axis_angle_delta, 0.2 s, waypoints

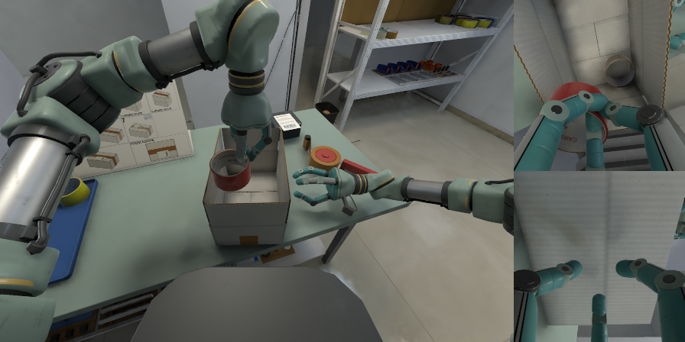R 486 -123 103, 1 100 0, 50 -1 87, 44, tips 0 -30 147, 26 15 146, -26 15 147. L 439 19 249, -7 2 -100, 32 -95 -4, 1, tips 0 6 143, 9 7 142, 0 -8 143. Base. Head 0 46. Camera 107 -2 551, 69 0 -72, 0 -100 0

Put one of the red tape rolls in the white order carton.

right position: 0.0 0.0 0.0; rotation: -0.96 -0.06 0.26 0.1; thumb: 0.0 0.0 0.0; index: 0.0 0.0 0.0; middle: 0.0 0.0 0.0
left position: -0.3 -0.1 -1.4; rotation: 0.10 0.14 0.99 11.2; gripper: 1.6; thumb: 0.0 -1.7 -1.2; index: -2.6 0.2 -1.7; middle: 1.4 2.2 -1.7
base: 0.0 0.0 0.0
head: 0.1 0.0
